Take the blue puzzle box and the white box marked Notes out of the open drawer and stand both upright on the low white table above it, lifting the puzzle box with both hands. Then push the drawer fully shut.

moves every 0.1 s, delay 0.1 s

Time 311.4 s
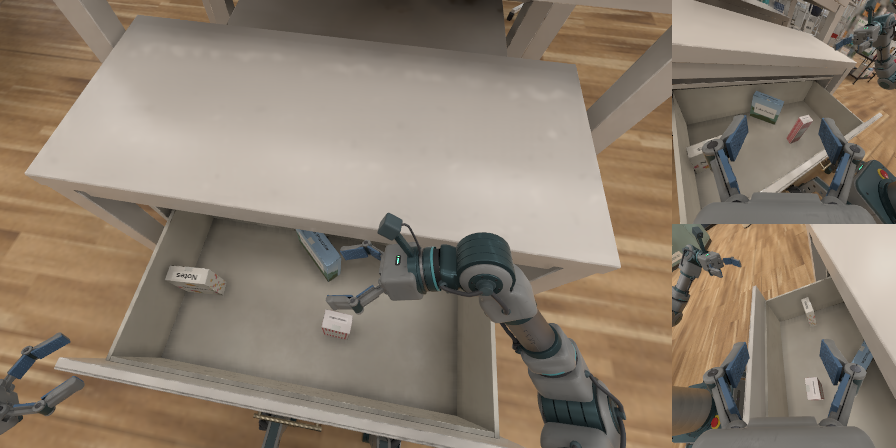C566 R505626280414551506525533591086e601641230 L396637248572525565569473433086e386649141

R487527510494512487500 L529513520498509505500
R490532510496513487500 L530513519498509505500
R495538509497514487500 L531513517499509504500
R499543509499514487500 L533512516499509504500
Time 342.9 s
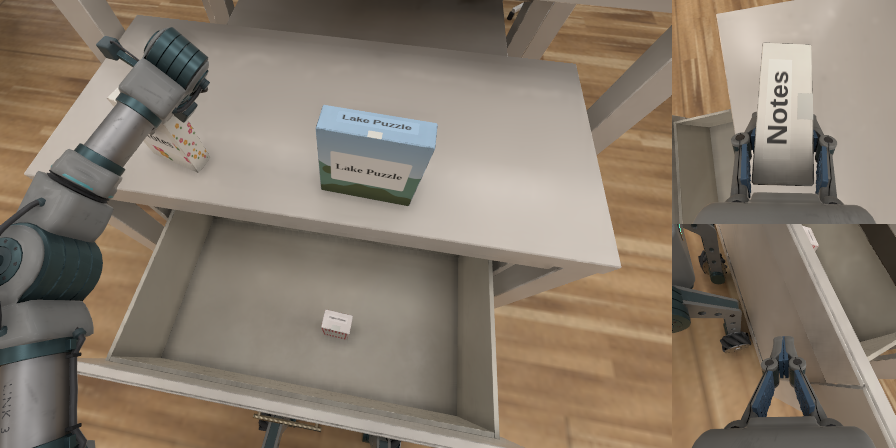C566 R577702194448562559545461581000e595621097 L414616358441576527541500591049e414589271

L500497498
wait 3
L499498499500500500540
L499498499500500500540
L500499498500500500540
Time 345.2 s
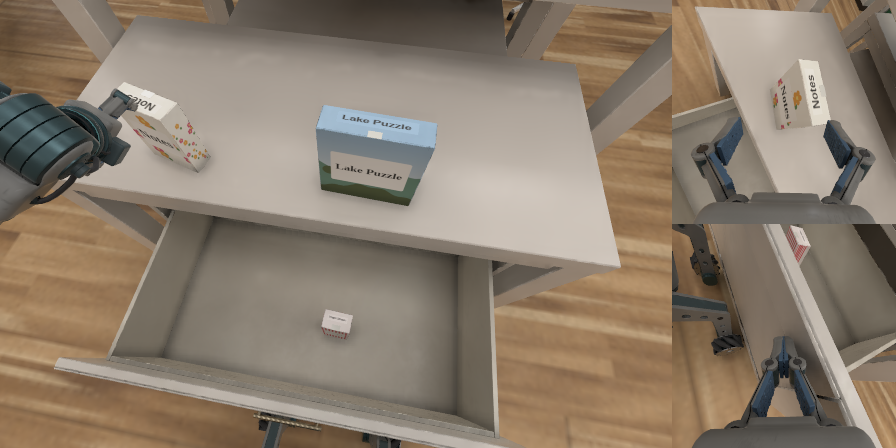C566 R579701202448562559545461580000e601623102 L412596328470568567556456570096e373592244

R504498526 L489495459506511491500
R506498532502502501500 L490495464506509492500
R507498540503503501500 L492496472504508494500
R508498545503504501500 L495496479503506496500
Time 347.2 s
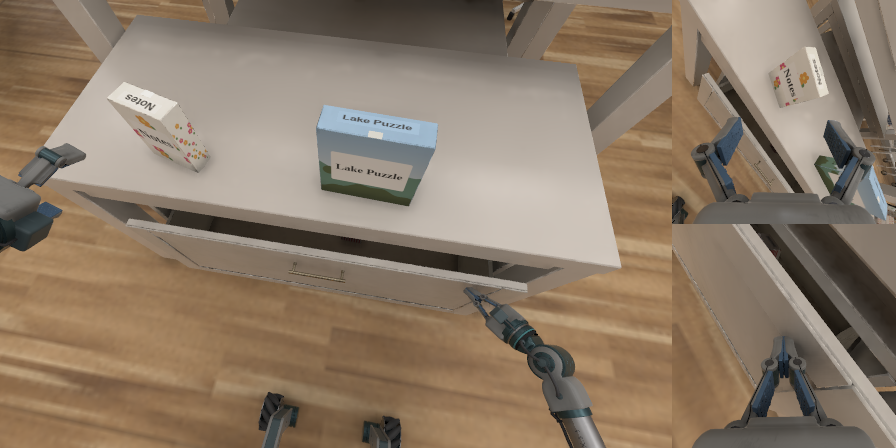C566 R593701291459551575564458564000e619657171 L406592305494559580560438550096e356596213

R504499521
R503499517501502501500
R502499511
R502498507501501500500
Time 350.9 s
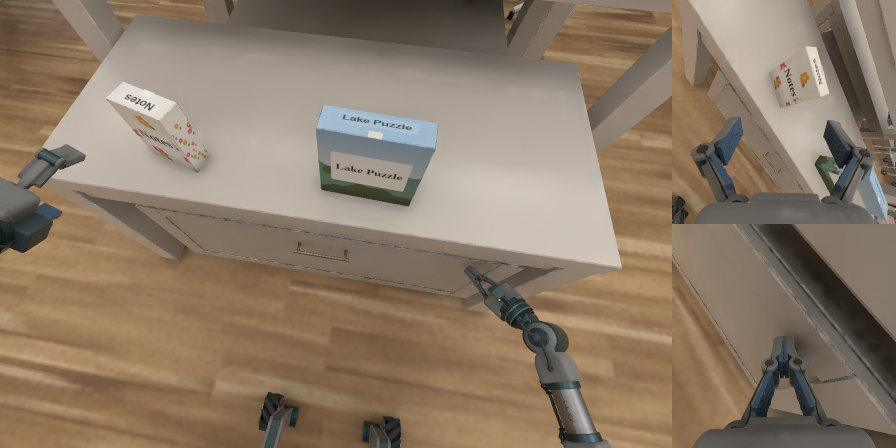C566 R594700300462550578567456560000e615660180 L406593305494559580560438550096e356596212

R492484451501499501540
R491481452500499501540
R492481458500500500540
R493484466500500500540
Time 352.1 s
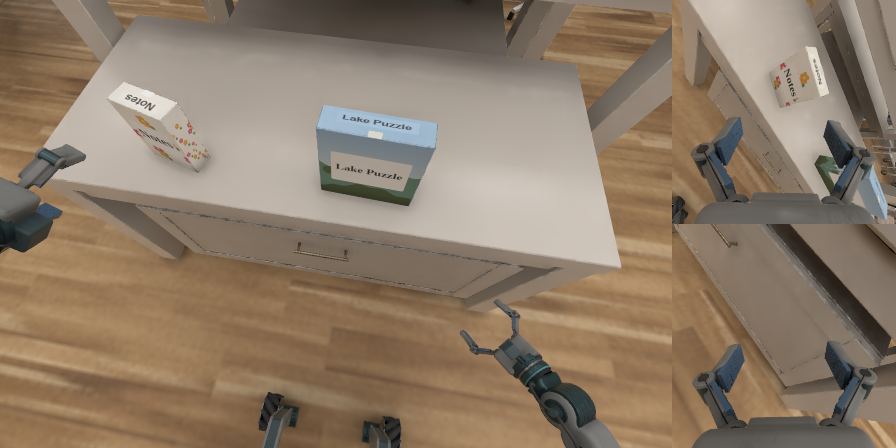C566 R590690272462549578567456560096e627642154 L406593305494559580561438550096e356596213

hold
hold
hold
hold
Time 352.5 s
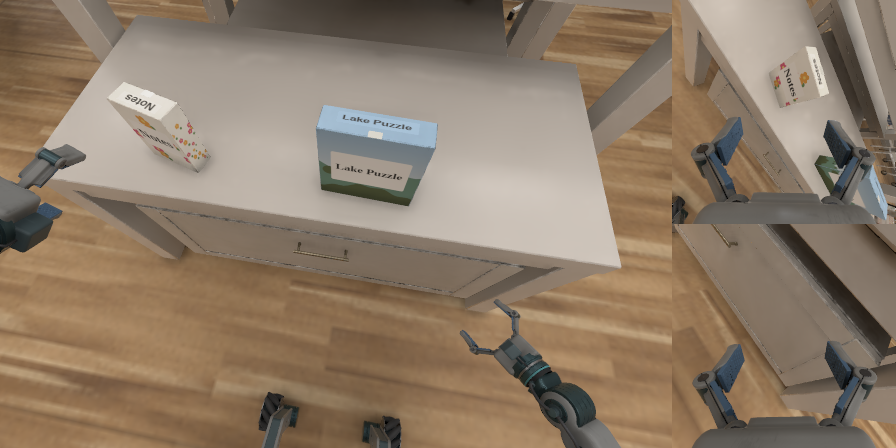C566 R590690272462549578567456560096e627642154 L406593305494559580561438550096e356596213

hold
hold
hold
hold
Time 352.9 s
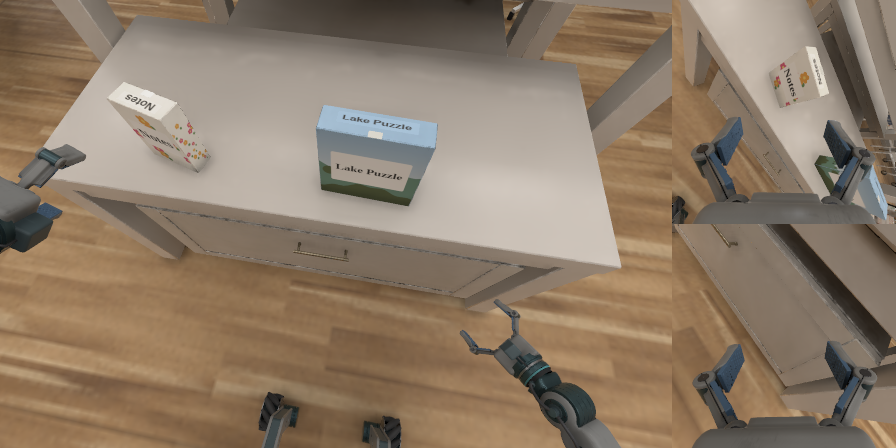C566 R590690272462549578567456560096e627642154 L406593305494559580561438550096e356596213

done
